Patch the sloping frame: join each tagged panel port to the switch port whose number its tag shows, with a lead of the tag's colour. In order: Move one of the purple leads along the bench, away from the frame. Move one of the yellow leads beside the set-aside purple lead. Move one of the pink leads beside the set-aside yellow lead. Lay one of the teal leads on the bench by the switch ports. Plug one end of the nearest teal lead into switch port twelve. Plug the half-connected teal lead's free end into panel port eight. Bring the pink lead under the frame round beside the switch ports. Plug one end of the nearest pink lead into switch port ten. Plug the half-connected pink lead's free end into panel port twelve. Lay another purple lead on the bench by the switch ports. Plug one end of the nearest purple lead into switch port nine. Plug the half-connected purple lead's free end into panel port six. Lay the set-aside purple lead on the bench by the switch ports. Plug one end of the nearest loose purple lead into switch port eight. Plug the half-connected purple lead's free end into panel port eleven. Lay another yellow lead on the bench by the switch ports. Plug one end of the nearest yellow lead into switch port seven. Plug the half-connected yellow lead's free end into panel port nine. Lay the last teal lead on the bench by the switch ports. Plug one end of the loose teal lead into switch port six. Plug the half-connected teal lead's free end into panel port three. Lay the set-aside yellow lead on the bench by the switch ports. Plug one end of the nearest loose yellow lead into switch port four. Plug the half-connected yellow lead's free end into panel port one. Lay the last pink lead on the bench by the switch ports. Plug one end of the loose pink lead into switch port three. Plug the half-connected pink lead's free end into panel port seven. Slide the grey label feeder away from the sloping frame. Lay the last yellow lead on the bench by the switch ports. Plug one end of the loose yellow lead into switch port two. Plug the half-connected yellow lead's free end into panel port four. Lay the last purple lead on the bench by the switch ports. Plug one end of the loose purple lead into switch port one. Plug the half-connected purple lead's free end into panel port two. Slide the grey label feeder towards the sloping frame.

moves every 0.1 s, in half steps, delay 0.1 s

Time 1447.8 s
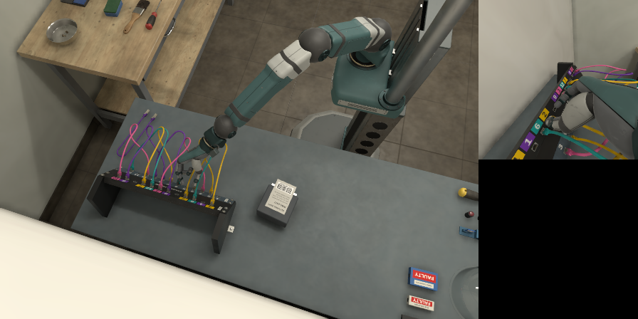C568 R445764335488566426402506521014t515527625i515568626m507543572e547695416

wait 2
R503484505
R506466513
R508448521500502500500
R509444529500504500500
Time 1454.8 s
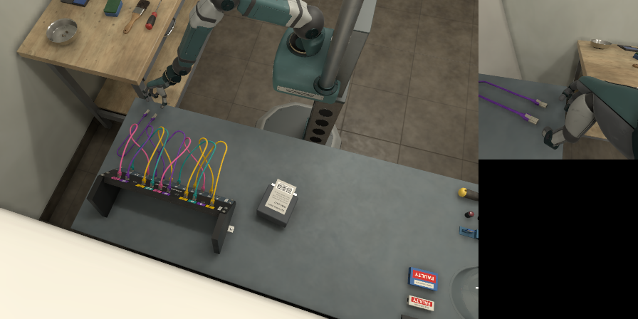C568 R394805440477582448413506549042t515507619i515586619m506543574e482689464

R499500498t501500499
R491500485500498500500
R482502471500496500500
R476502458500494500500
R474504455500494500500
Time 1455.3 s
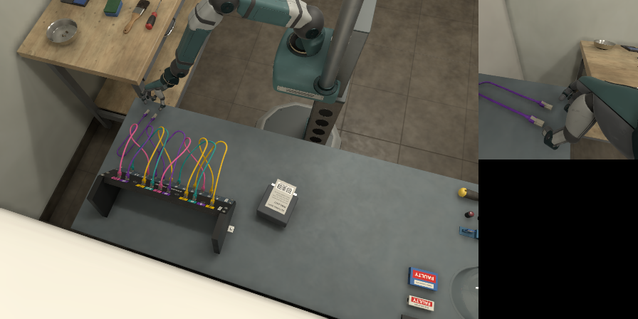C568 R392805436478582447412507547042t515508618i515586619m506543574e481691463

R477510460500494500500
R485518472500496500500
R493524486
R497522495t500502497i500496495
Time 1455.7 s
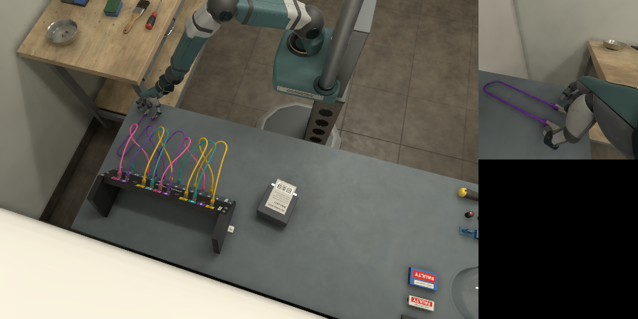C568 R388808429480582447410507544042t515508618i515586619m506543574e479695459

R499518498t500503499i500498500
R498512496t500505500i500495500m500500498
R498510496500498500500t500504494i500496492m500501500
R499516494t500503492i500498492
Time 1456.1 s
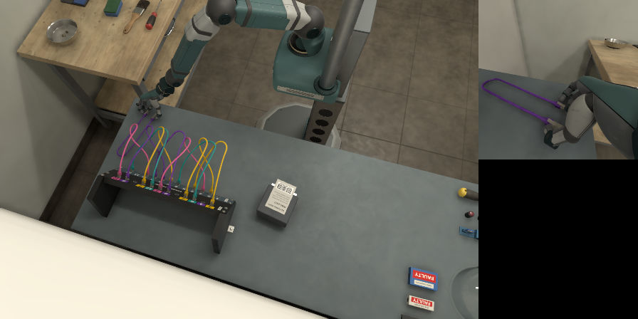C568 R387810428480582446410506544037t515510617i515582617m506543574e478698459

R500516491i500498493m500500501
R499508494t501503495i501497497
R500506496t501504497
Rt500501499i500499500
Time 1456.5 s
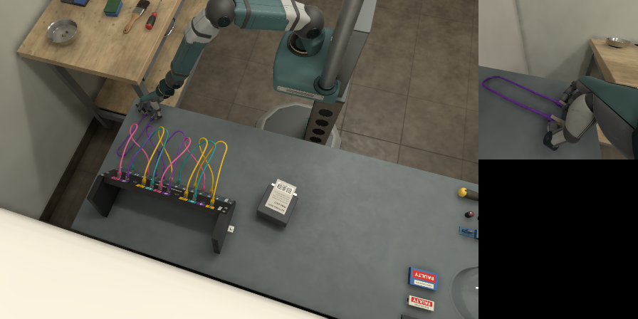C568 R387813427480582447410506543031t516515608i516578608m506544574e477700458

Rt500502500i500499500m500500499
Rt500504500i500496499m500500497
R501504497t501507499i501494498
Rm500500497
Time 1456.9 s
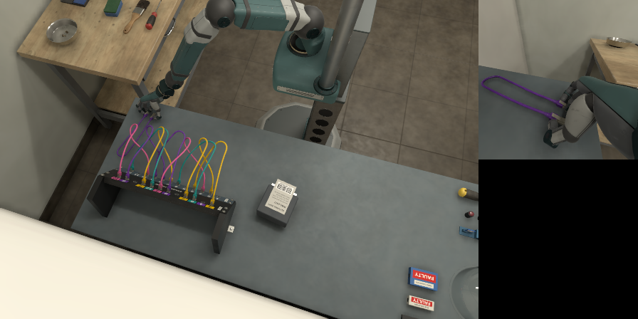C568 R387813427480582447410506543026t516518607i516575607m506544572e477700458

Rt501507497i501493498m500500497
Rm500500497
Rt500504498m500500497
R500500500t500504500i500496500m500500497
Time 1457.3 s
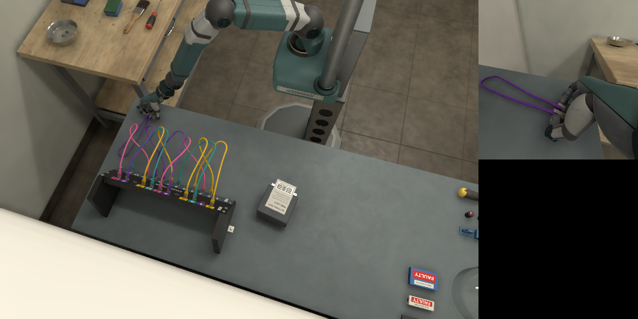C568 R387813427481582447410507543015t517526605i517568605m507544568e477701458

Rt500504500i500496500m500500497
Rt501501502i500498503m500500507
Rt501498500i500501501
Rt500501500i500498500m500500504
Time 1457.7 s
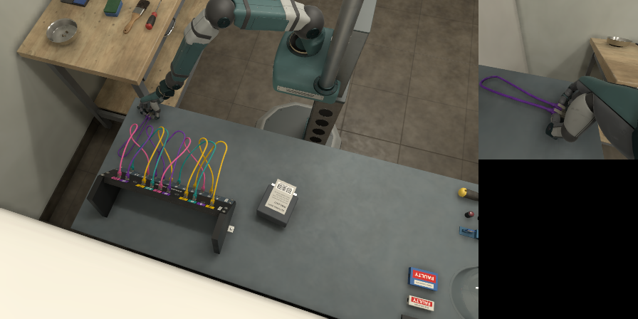C568 R387813427481582446410507543012t517528605i518566606m507543567e477701458

Rt500504498i501496498m500500497
Rm500500497
Rt501507498i501493498m500500497
Rm500500497
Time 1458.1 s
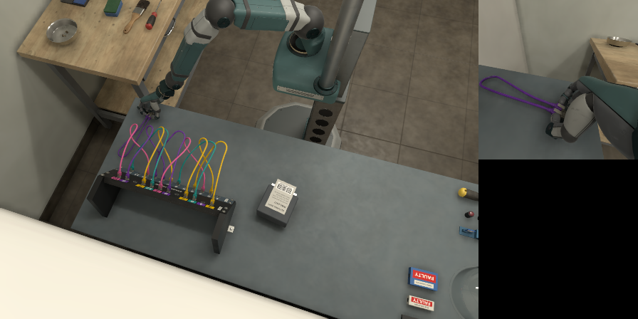C568 R387813427481582446410507543011t517528605i518566607m507543570e477701458

Rm500500497
Rm500500497
Rm500500497
Rm500500497
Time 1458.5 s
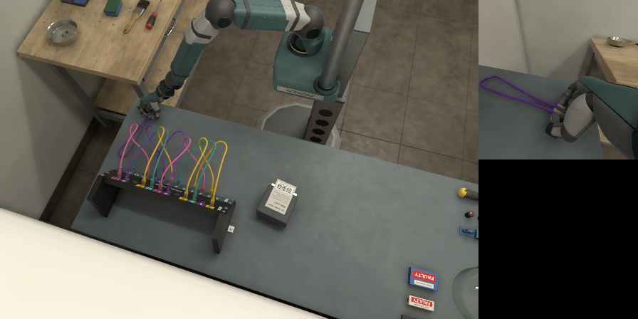C568 R387813427480582446410507543011t518529606i518565607m507543566e477701458

Rm500501498
Rt500506498m500501498
Rm500501499
Rm500501499
hold
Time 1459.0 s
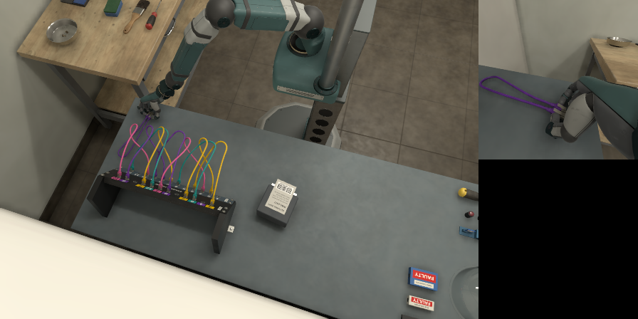C568 R387813427480582447410507543011t518529606i518565607m507545563e477701458

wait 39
R500486500
R500468500
R499448498
R500436496501498502500
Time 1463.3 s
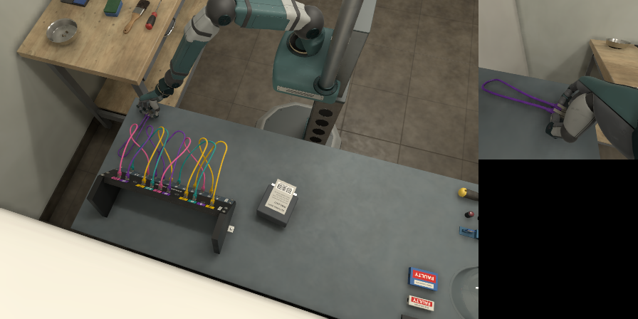C568 R387809427480582446410507543012t517529606i517565607m507545562e478698458

R498422490503496501500
R496412486503494501500
R497406484504494500500
R498406486504494500500
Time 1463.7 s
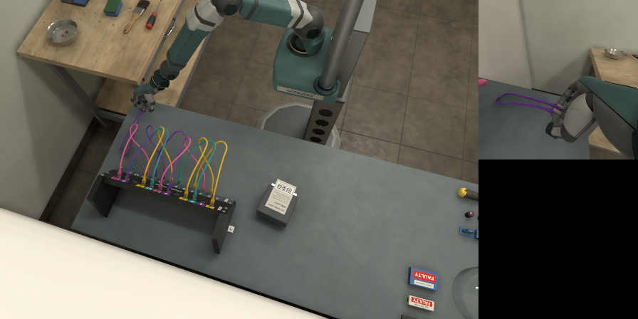C568 R386793425481583447409505541012t517529606i517565607m507545562e483689459

R498404486505494502500
R499402485505492502500
R502398486505492502500
R503394488508490503500
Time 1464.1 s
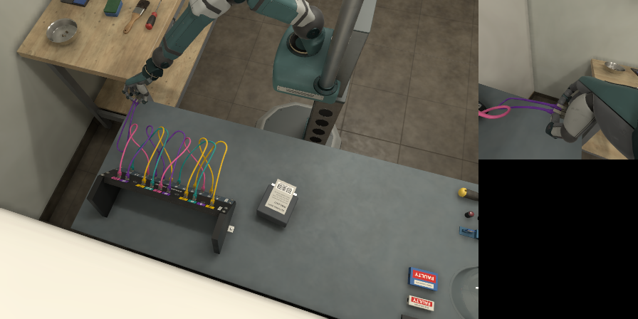C568 R386775423483584449407503537012t517529606i517565607m507545562e491679460

R504390489508488503500
R506388489510488502500
R506384489511488504500
R506384489511488504500
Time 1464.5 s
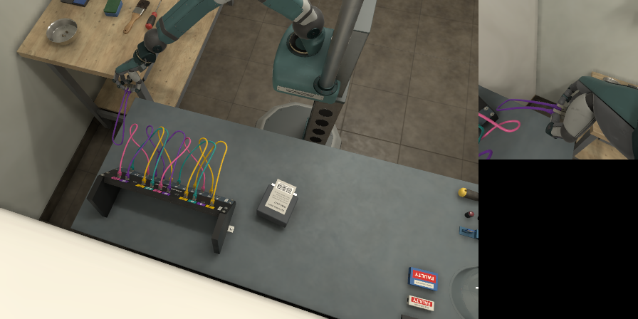C568 R387750420485587454404499528012t517529606i517565607m507545562e500670461

R506384489511488504500
R507386488511488504500
R513388485511486504500
R521390479513482505500t499506498
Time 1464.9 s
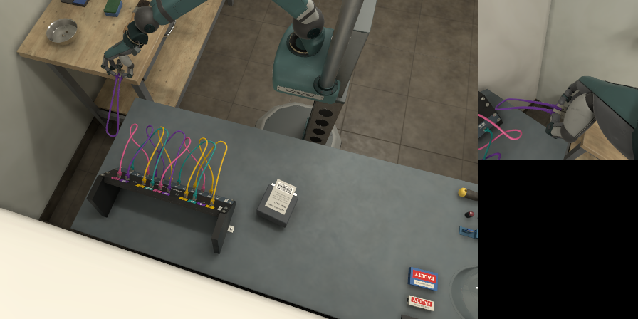C568 R388729419486590458402495521012t517529606i517565607m507545562e507664462

R540402468517476508500
R558416459519470509500
R579436447522464509500t500506498
R592460441523460511500
